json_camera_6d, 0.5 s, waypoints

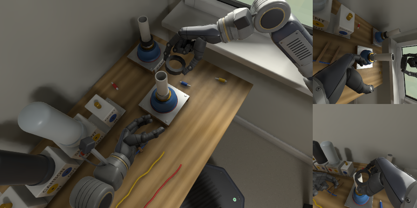R 57 -117 488, -45 71 54, -77 -62 18, 34, tips 15 13 124, 15 81 126, 7 44 63, -10 43 56, -22 42 51. L -10 62 508, 85 -44 28, 42 26 -87, 72, tips 15 -3 124, 24 -90 125, 6 -90 125, -10 -40 66, -21 -39 60. Base. Camera 654, -9 -40 -91
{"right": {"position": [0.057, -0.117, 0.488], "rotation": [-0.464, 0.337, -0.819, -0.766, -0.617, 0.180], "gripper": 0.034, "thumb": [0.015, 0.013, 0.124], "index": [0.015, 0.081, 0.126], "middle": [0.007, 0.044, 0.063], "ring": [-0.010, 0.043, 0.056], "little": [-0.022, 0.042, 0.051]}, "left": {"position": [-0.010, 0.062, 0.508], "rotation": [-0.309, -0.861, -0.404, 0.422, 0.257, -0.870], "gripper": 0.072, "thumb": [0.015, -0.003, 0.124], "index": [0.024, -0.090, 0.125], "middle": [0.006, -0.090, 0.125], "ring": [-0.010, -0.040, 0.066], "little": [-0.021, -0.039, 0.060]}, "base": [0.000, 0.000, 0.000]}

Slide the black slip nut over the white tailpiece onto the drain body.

{"right": {"position": [0.047, -0.134, 0.509], "rotation": [-0.579, 0.352, -0.736, -0.753, -0.577, 0.317], "gripper": 0.019, "thumb": [0.016, 0.024, 0.123], "index": [0.016, 0.070, 0.125], "middle": [0.007, 0.045, 0.063], "ring": [-0.010, 0.044, 0.055], "little": [-0.022, 0.042, 0.051]}, "left": {"position": [-0.013, 0.067, 0.513], "rotation": [-0.300, -0.861, -0.410, 0.471, 0.240, -0.849], "gripper": 0.073, "thumb": [0.014, -0.003, 0.124], "index": [0.024, -0.091, 0.125], "middle": [0.006, -0.091, 0.125], "ring": [-0.010, -0.040, 0.066], "little": [-0.021, -0.039, 0.060]}, "base": [0.000, 0.000, 0.000]}
